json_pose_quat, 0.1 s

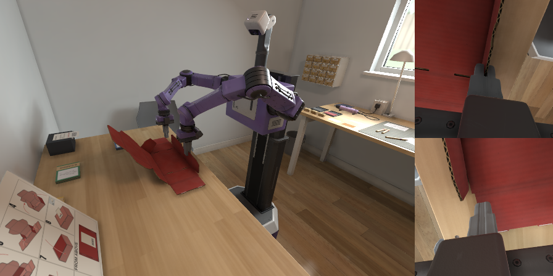R 498 -228 42, 1 14 -99, 100 0 1, 0. L 482 32 61, 2 0 -100, -100 0 -2, 2. Base. Camera 838 816 579, -46 -77 -45, -87 50 3
{"right": {"position": [0.498, -0.228, 0.042], "rotation": [0.047, -0.706, -0.705, -0.053], "gripper": 0.000}, "left": {"position": [0.482, 0.032, 0.061], "rotation": [0.005, -0.709, 0.705, -0.007], "gripper": 0.002}, "base": [0.000, 0.000, 0.000]}

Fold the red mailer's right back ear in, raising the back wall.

{"right": {"position": [0.457, -0.209, 0.041], "rotation": [0.050, -0.706, -0.705, -0.049]}, "left": {"position": [0.482, 0.033, 0.059], "rotation": [0.004, -0.709, 0.705, -0.007], "gripper": 0.000}}
